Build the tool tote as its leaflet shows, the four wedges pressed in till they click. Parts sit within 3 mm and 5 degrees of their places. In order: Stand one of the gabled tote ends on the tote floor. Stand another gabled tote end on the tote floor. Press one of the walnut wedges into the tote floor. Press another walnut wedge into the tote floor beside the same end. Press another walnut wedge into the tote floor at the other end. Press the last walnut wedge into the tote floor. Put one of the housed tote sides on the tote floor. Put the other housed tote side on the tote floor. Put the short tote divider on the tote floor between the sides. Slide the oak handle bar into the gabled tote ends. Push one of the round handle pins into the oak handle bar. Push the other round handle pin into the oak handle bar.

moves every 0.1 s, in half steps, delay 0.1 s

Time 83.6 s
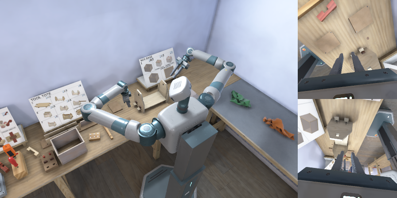C546 R558795606445576466553501415030e662748577 L461832550513597519485483597034e406763466

L378500380501540524500
L378500380503540524500e467482362
L378500380504540526500
L379500382504540526500
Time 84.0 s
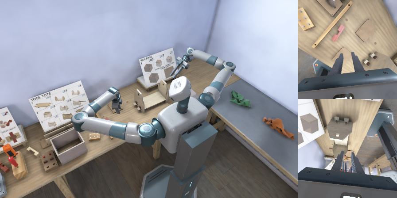C546 R558795606445576466553500415030e662748577 L441832531504598519510481598034e398761443

L379498382502540526500
L379498384501540524500
L377498384501538524500
L379500384503538524500
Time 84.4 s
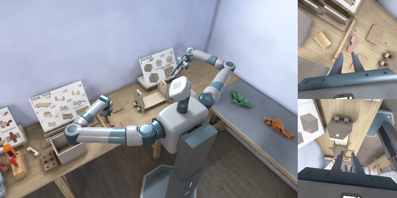C546 R558795606445576466553501415030e662748577 L421832512494598521535482592034e396759418

L379498384504540526500
L379498384504540526500
L379496384504540526500
L380498386504540526500
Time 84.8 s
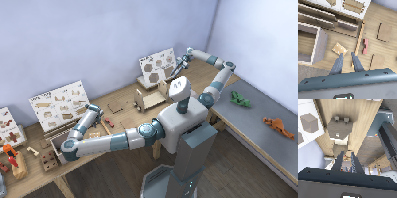C546 R558795606445576466553501415030e662748577 L398832491485595526559487579034e401758386

L380498386504540526500
L380498386504540526500
L387496390503536524500
L420496420502526518500
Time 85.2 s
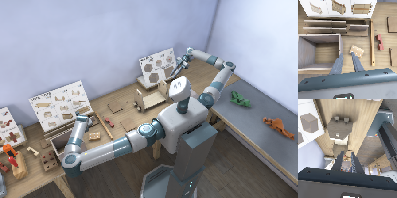C546 R557795606445577466553501415030e662748577 L381832475480593532575494566034e408758370

L457496456
hold
hold
hold
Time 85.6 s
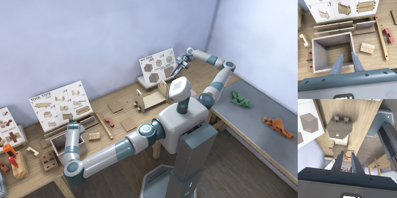C546 R557795606445577466553501415030e662748577 L370832465477591535583499556034e413757362

hold
hold
hold
L504498499
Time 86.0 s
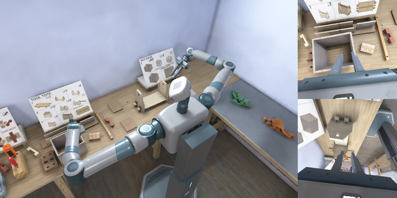C546 R557795606445577466553501415030e662748577 L370832465476591535582500557034e413757361

hold
hold
hold
hold
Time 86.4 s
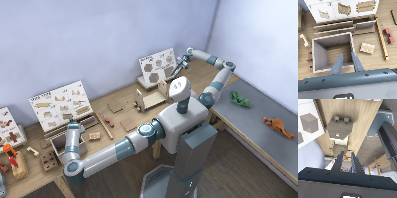C546 R557795606445577466553500415030e662748577 L371832465476591535582500557034e413757361

B500503500
B501512500
B501526500
B502539499
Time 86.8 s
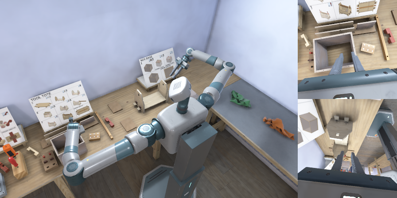C546 R555795604445576466553501415030e658748575 L368831463476591535582500557034e409757359

B502550499
B503559500
B503564500
B504566499
